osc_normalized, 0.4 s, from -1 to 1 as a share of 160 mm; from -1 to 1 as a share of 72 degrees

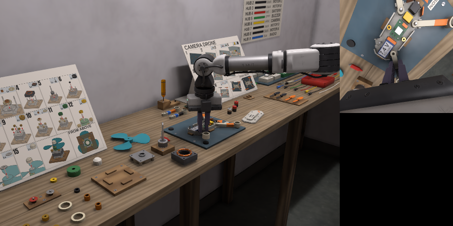R 564 558 42, 0 -1 -100, -65 -76 1, 11. Base. Camera -83 1383 504, 65 -67 -36, -71 -70 0

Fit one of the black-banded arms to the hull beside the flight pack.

[0.001, 0.000, -0.031, 0.000, 0.000, 0.000, 0.85, 0.000, 0.000, 0.000]
